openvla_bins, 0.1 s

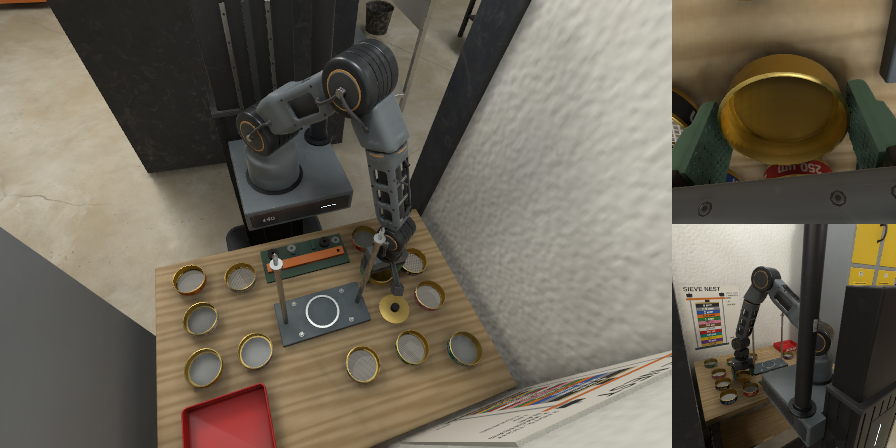R 121 125 868, -8 57 82, -94 23 -25, 81. Base. Camera 807, 8 -57 -82

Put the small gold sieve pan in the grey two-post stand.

129 121 118 128 128 128 195 128 128 128
